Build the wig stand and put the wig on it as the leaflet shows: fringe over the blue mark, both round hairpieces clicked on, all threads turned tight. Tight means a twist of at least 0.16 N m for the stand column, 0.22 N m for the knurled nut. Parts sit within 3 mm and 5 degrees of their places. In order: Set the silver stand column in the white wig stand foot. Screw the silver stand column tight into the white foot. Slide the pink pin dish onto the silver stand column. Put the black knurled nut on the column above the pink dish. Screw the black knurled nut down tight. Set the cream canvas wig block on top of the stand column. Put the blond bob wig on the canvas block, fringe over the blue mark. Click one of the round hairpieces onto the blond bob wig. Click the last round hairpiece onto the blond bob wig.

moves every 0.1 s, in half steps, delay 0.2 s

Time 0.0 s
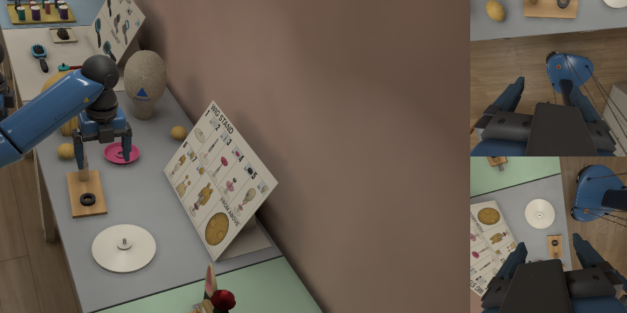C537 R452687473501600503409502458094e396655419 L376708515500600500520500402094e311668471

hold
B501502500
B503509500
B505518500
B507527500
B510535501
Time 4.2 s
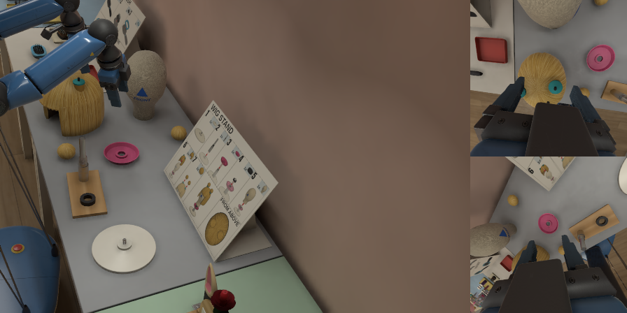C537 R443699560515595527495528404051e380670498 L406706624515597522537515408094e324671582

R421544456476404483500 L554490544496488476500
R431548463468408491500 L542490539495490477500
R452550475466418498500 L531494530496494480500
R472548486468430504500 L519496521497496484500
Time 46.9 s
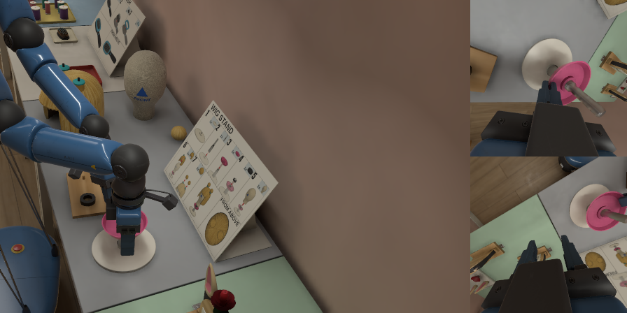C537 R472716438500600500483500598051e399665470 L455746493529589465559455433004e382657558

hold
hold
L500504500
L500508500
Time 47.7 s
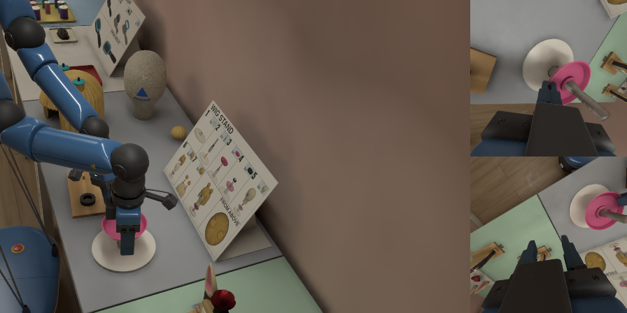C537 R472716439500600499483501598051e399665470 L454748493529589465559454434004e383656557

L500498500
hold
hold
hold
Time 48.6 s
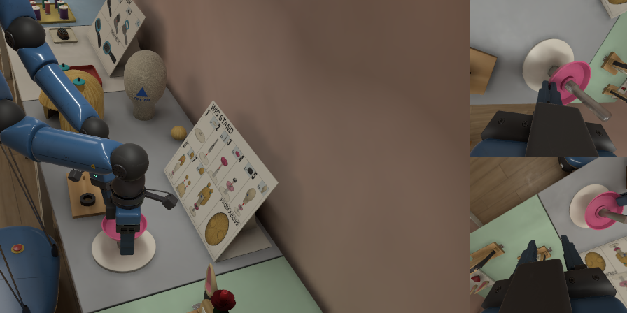C537 R472716439500600499483501598051e399665470 L454748493529589465559455434004e383656556

hold
hold
hold
hold
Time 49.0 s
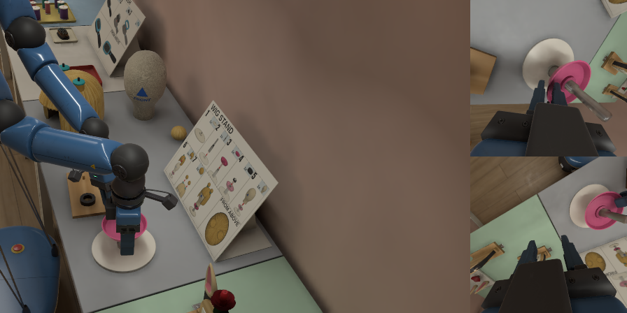C537 R472716438500600499483500598051e399665470 L454748492529589465559455433018e383655556

hold
L497490503
L494480508
L487464517503508501500
R497498503500498500500 L480446523508518506500
R492500520498484494500 L479426532518540515500
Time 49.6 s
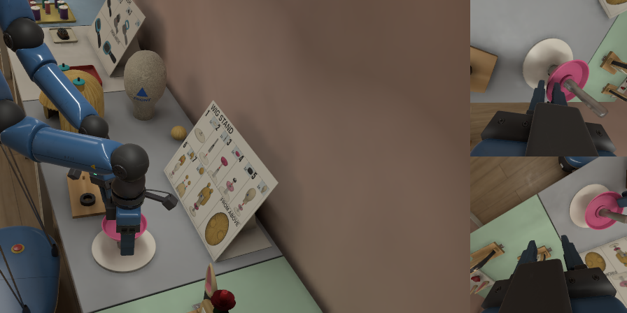C537 R472716438500600500483500598051e399665470 L454746493529589465559455433018e381658558

R483502539497464490500 L486408540524560522500
R472506562493442485500 L500392546523562518500
R463508581489422480504 L515386552518554511500
R455508594484410478500 L527386558515538500500
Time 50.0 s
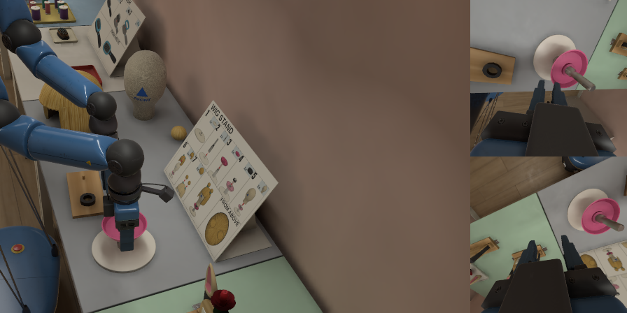C537 R470716443504600499469502595051e394667472 L450730500511595470541468415018e379660563

R453508601481406479508 L534390567513524489500
R449510603477406482500 L528400579512512479500
R449512603476404485507 L519410593510506474500
R449516603475404489500 L501430607510500472500
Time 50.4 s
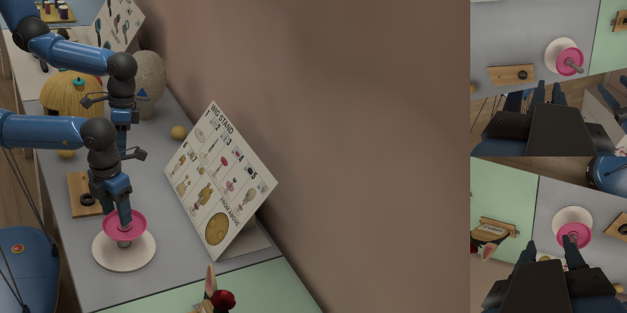C537 R462718463521598495420520556059e372672482 L456706513504598480514479403018e384658565

R448522605472402492500 L483450617511494469500
R447528603473402496500 L470470623510492472500
R446532601475402502500 L463480625510494478500
R447538597475402508500 L459488627511494482500
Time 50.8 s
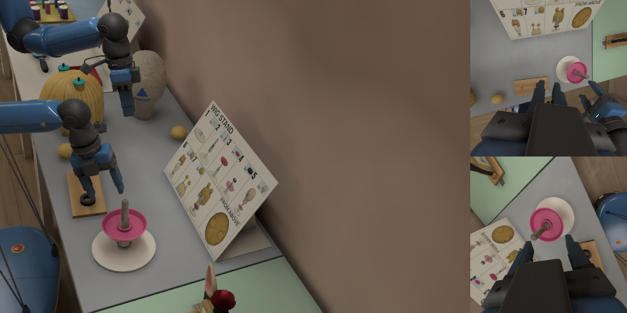C537 R451721486533594496407532483066e351672483 L456690536526596486509483402018e375665574

R450544592475402512500 L458492625510492486500
R454548584475402514500 L456490624511492488500
R457552575476402518500 L452486625510492491500
R464556558480404521500 L449484623511492494500
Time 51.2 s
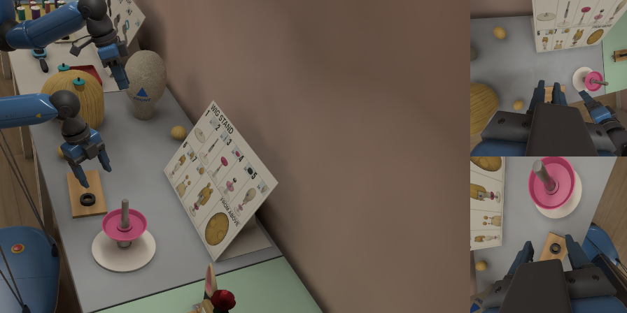C537 R439729507530595501445518419066e347671477 L448686563540592494512488401018e357671585

R472556543483408524500 L449480622511492496500
R479552528486420523500 L449478615510492499500
R488544514492432520500 L452478604509492501500
R494534506495448516500 L463482581509494501500
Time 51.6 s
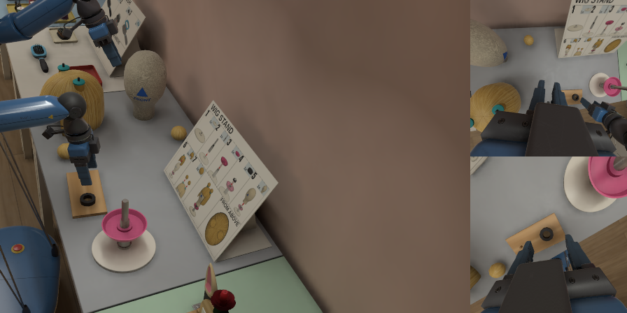C537 R431741520514599501513500401066e355672479 L437682590545589502517494402018e343673590

R497528503497462511500 L475488554506496500500
R498530501500478506500 L488494527
R497532499501490502500 L497498509503498501500
R497520499
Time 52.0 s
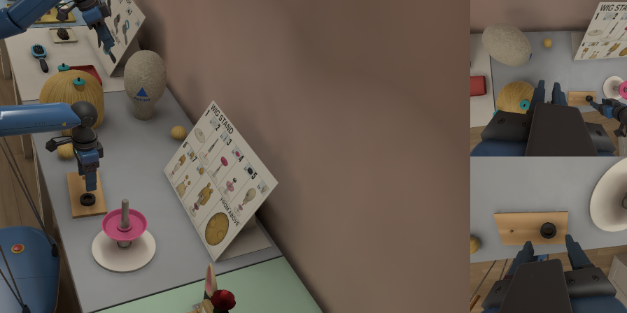C537 R429750523501600500552499415066e362673483 L429678608545589508521498402018e339673589

R500506500
R500500500500500500500
hold
R500502500
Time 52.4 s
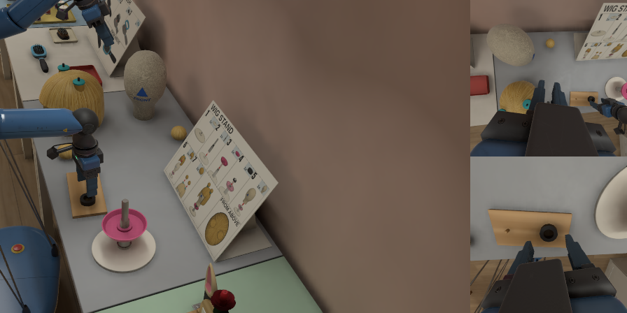C537 R429754523500600500556500417066e363673483 L428678609544589509522500402018e339673589

R503514501
R503528501499500503500
R500542500
R500546500
R500538500
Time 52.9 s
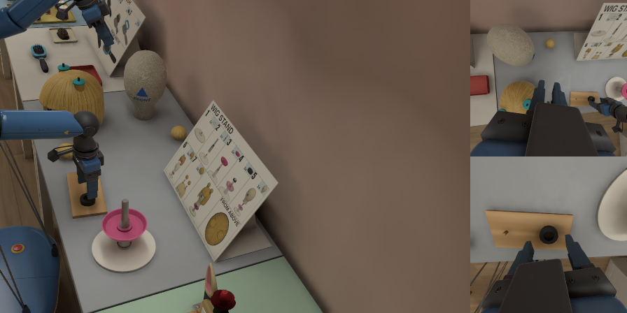C537 R429758523500600500556500417066e364673484 L428678609544589509522500402018e339673589

R501526502
R498514501
hold
hold
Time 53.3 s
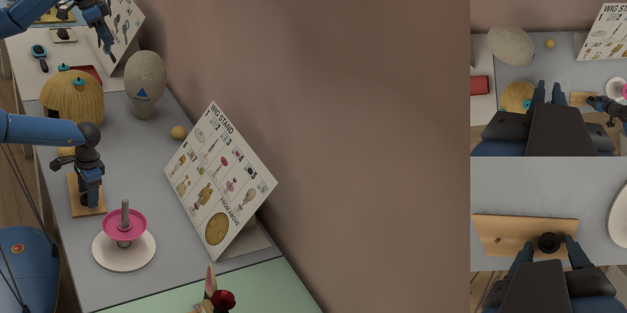C537 R429766523499600499556500417066e368673486 L428678609544589509522500402018e339673589

R500498500500500500460
R500498500500500500460
R500500500500500500460
hold
R500500500500500500460
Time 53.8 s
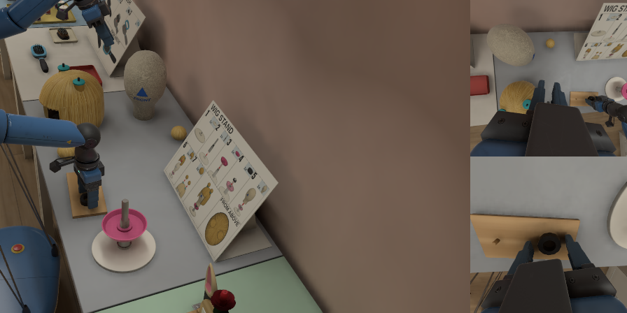C537 R429767523499600500556500417066e368673486 L428678609544589509522500402018e339673589

R500498500500500500460
R500498500500500500490
R500500500500500500490
R500496500500498500490
R500476500500496500500
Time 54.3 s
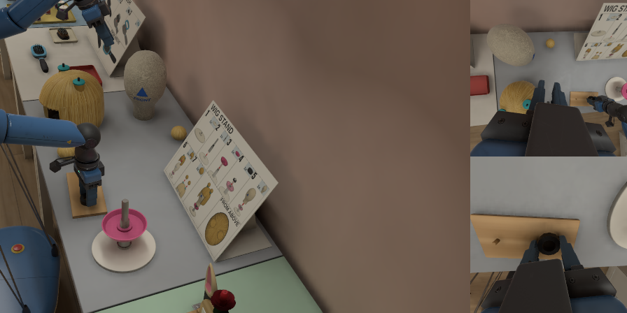C537 R429766523499600499556500417044e368673486 L428678609544589509522500402018e339673589

R501454497500490500500
R506428492500462500500
R513408483500430500500
R526404469499418498500
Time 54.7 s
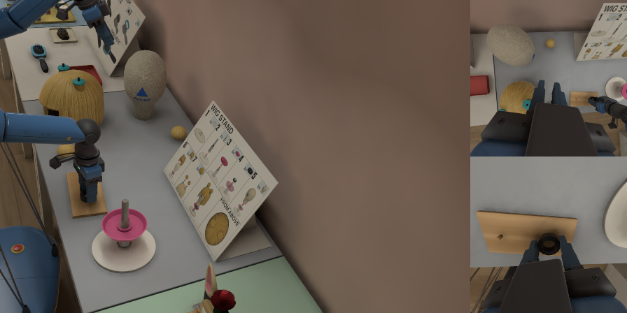C537 R429761523499600500559500419044e366673485 L428678609544589509522500402018e339673589

R538410456499420498500
R549418442499422498500
R557424435497424499500
R561428430497426497500
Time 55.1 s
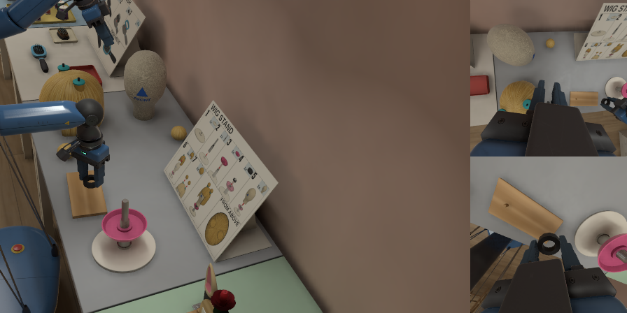C537 R435741516501600500593499463044e362673483 L428678609544589509522499402018e339673589

R565430427496426495500
R565438427496424495500
R567446426494422496500
R562460432494420496500
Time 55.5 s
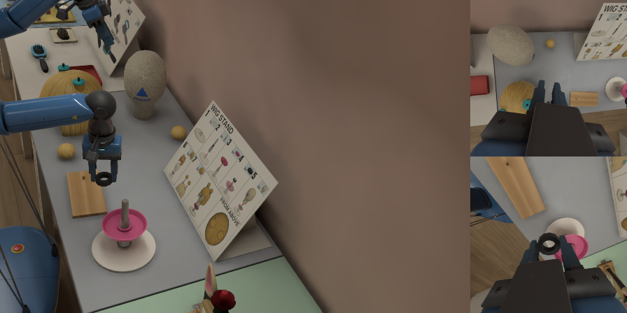C537 R447725501503600500598497519044e367673485 L428678609544589509522499402018e339673589

R554476440495420497500
R538494456496424501500
R521506474496434506500
R509512489497450505500
